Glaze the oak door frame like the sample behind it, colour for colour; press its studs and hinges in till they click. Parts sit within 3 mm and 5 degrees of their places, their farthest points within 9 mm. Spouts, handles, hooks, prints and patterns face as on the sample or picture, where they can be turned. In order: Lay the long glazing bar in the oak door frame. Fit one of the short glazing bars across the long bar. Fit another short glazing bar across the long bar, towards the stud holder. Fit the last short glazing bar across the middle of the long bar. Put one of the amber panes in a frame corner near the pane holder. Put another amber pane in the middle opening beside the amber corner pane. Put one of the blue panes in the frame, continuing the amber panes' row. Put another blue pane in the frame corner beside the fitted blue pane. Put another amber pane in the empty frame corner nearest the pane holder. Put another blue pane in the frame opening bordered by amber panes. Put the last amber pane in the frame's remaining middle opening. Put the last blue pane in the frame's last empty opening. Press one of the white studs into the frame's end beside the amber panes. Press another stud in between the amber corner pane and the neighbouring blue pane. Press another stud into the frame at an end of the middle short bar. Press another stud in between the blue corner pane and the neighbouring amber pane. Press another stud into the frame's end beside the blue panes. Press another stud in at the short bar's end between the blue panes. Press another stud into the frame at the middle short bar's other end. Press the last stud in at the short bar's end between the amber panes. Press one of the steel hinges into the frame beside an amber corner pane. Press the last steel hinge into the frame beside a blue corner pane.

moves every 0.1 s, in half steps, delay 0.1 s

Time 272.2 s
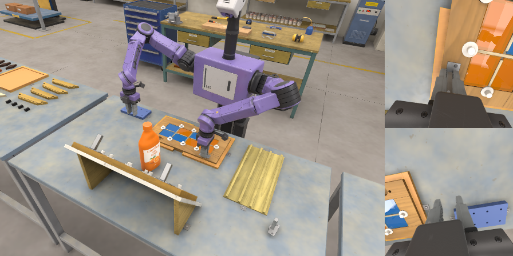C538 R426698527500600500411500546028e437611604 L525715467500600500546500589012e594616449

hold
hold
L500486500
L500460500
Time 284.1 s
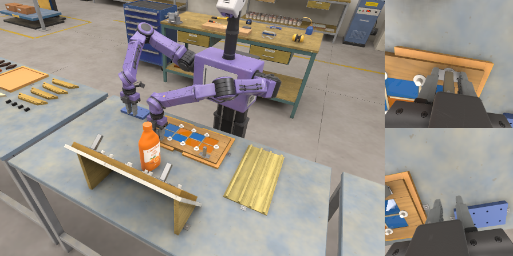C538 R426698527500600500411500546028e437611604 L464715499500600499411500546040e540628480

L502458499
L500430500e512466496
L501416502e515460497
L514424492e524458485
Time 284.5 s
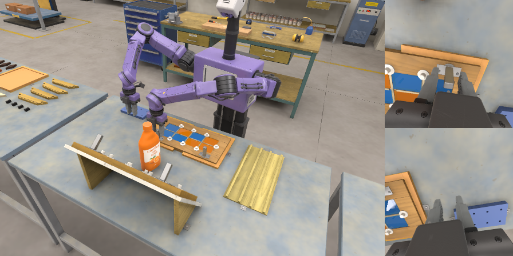C538 R426698527500600500411500546028e437611604 L464707498500600500411500546040e541625480

L538444473e539456468
L567466453e559452448
L590484437e578456433
L605494426e590460429
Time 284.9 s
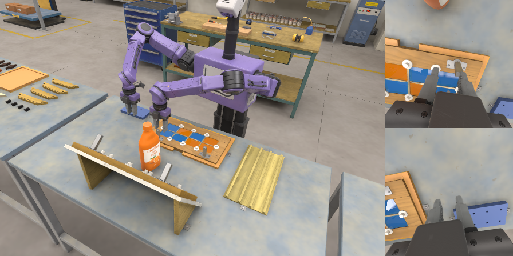C538 R426698527500600500411500546028e437611604 L471698494499600500411500546040e547618475

L611500424e597470429
L611502424e601476436
L611500424e604480443
L611500424e606484449
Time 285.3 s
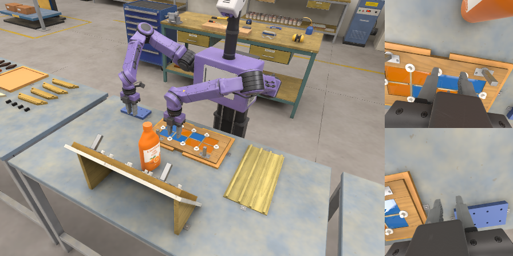C538 R426698527500600500411500546028e437611604 L489697481499600500411499546040e563612463

L612502423e610490454
L612502423e610496462
L612502423e615502468
L612502423e618506476
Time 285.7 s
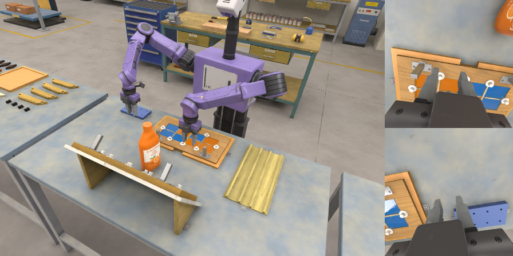C538 R426698527500600500411500546028e437611604 L508697468499600500411499546040e582609455

L611502424e619512482
L611502424e618516487
L612502423e619522495
L612502423e617526503
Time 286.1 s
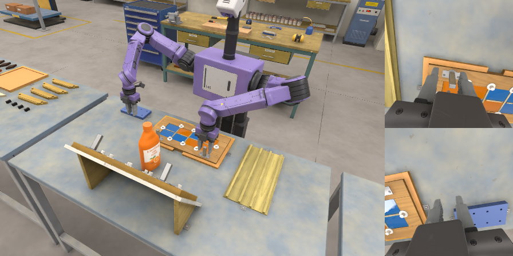C538 R426698527500600500411500546028e437611604 L526697455499600500411499546040e602611451

L612502423e615532510
L612502423e612538516
L612502423e608542521
L612502423e603546528
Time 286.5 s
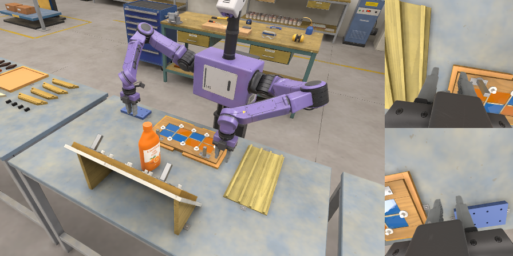C538 R426698527500600500411500546028e437611604 L545697442499600500411499546040e622616452

L612502423e592552530
L602504430e578548531
L585504440e560544526
L559502458
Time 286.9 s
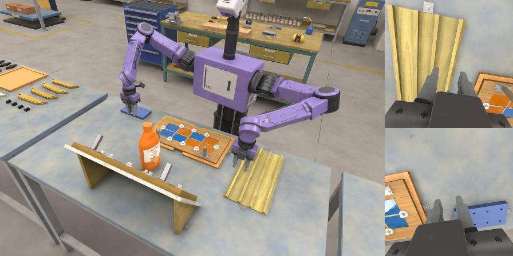C538 R426698527500600500411500546028e437611604 L563697430499600500411499546040e639625457

L533502477
hold
hold
hold
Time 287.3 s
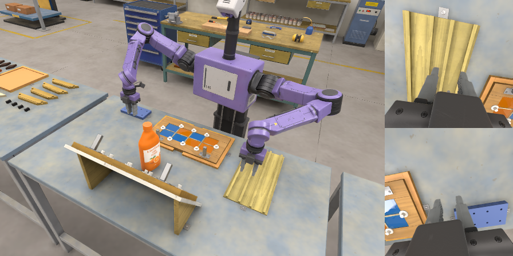C538 R426698527500600500411500546028e437611604 L568698426500600500411500546040e644629460

hold
hold
hold
hold
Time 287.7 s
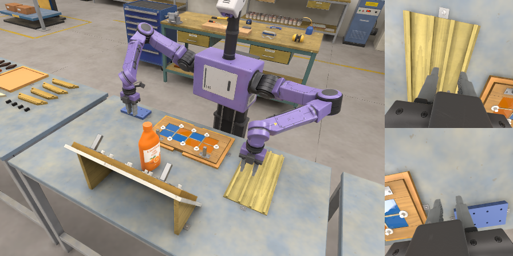C538 R426698527500600500411500546028e437611604 L568698426500600500411500546040e644629460

hold
hold
hold
hold
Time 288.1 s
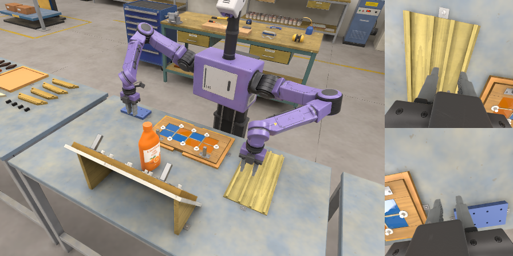C538 R426698527500600500411500546028e437611604 L568698426500600500411500546040e644629460

done
